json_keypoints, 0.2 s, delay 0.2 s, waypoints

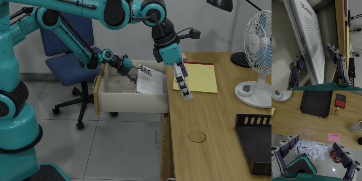R 438 -586 1043, 30 -30 -91, -71 -70 0, 114. L 800 -33 683, 63 -54 -56, 40 -40 83, 69. Camera -178 -1036 1519, 56 62 -55, 74 -67 -1
{"right": {"points": [402.6, -549.8, 1152.0, 485.9, -538.6, 1043.3, 390.8, -633.0, 1043.2]}, "left": {"points": [724.0, 31.6, 750.4, 817.5, -50.4, 720.0, 781.9, -15.0, 646.2]}}

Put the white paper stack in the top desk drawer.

{"right": {"points": [402.0, -549.6, 1152.3, 485.4, -538.4, 1043.7, 390.3, -632.8, 1043.6]}, "left": {"points": [725.8, 12.9, 747.6, 830.7, -54.0, 705.5, 778.3, -2.1, 628.1]}}
